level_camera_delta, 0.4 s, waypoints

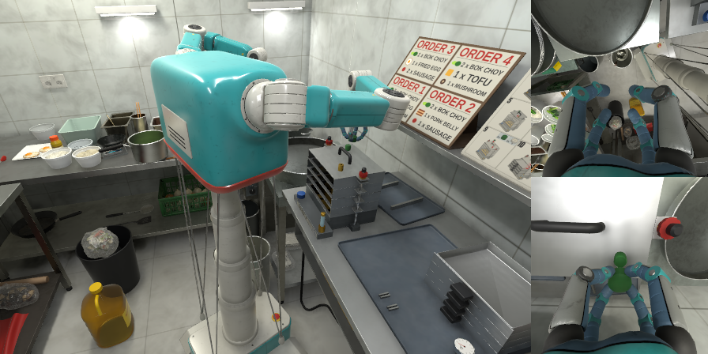R 327 470 1065, 1 100 0, 49 0 87, 25, tips 0 -18 123, 19 0 122, 0 20 123, -20 0 123. L -39 425 1316, 0 100 0, 75 0 -66, 40, tips 0 26 123, 26 0 123, 0 -27 123, -27 0 123. Base. Camera 746, -1 52 86, 100 2 0

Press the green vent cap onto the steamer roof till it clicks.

R492505498500500500485t500527482i466500475m499463473r536500474 L500500500500500500501t500500500i501500500m500500500r500500500 B500500500
